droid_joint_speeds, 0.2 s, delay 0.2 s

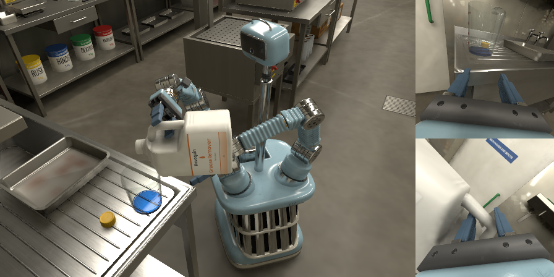R joints 4 -21 -5 70 -3 37 104, 404 -476 1213, 98 -19 0, -10 -53 84, 42. L joints -56 37 24 97 39 -26 127, 292 -416 898, 40 -91 -10, -92 -40 0, 64. Torso joints 254. Camera 1083 -486 1704, -77 15 -63, 22 97 -4

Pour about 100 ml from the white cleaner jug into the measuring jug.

[-0.03, 0.01, -0.20, -0.03, 0.29, 0.00, 0.24, 1.00, 0.00, 0.00, 0.00, 0.00, 0.00, 0.00, 0.00, 0.32, 0.000]
